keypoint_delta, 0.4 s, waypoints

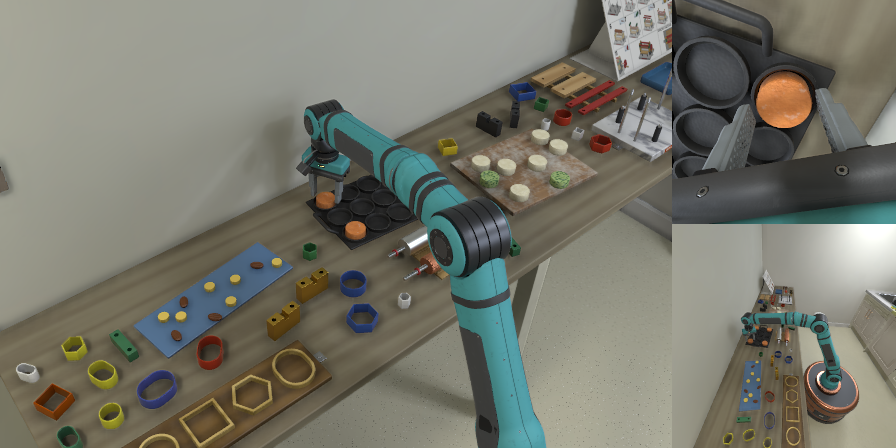R -22 1141 1376, 0 100 0, -91 0 42, 57. Camera 1181, 0 67 74, 100 0 0

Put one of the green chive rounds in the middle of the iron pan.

R581454515501501500501500500
